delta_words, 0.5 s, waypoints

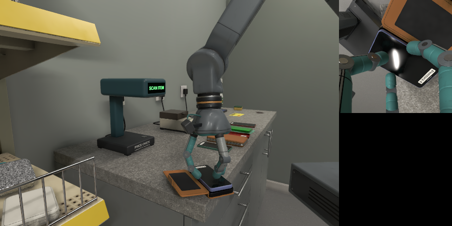R 100 213 443, 4 99 -15, -33 16 93, 41, tips 0 -20 142, 32 8 146, -31 9 146. Camera 248, 0 16 99, 100 0 0

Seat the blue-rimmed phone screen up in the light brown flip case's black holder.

R down 2 close 15t500496501i482494493m518494493
